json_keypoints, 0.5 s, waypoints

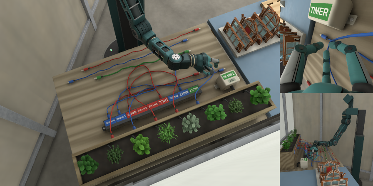R 386 508 57, -13 71 -70, 12 -69 -72, 18, tips 0 -17 152, 15 8 152, -15 9 153. Base. Camera 938 196 1057, -36 -6 -93, -6 100 -4
{"arm": {"points": [401.1, 423.7, 140.4, 383.8, 521.5, 70.4, 388.2, 495.4, 43.2], "thumb": [0.0, -17.4, 152.2], "index": [14.5, 8.4, 152.4], "middle": [-15.2, 8.8, 152.5]}, "base": [0.0, 0.0, 0.000]}

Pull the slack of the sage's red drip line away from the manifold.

{"arm": {"points": [396.6, 449.8, 124.9, 383.0, 544.6, 51.3, 385.6, 525.6, 31.5], "thumb": [0.0, -15.8, 152.1], "index": [12.3, 7.3, 152.5], "middle": [-12.9, 7.6, 152.5]}, "base": [0.1, 0.0, 0.000]}
